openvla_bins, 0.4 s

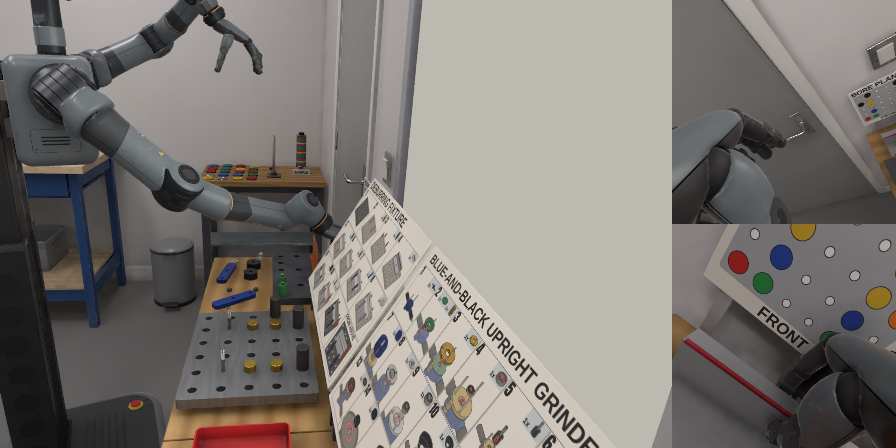R 35 113 1368, 11 94 33, 99 -15 8, 14, tips 16 33 123, 25 63 125, 6 64 124, -13 40 62. L -281 -448 1362, -5 95 32, -91 10 -41, 96, tips 17 13 122, 29 -106 123, 6 -107 125, -18 -107 121. Base. Camera 1412, 4 -95 -32

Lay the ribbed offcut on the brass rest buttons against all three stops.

128 123 127 128 128 128 2 128 128 128 128 128 128 128 128 128 128 129 125 128 128 128 128 128 128 255 128 128 128 128 128 128 128 128 128 128 128 128 128 128 128
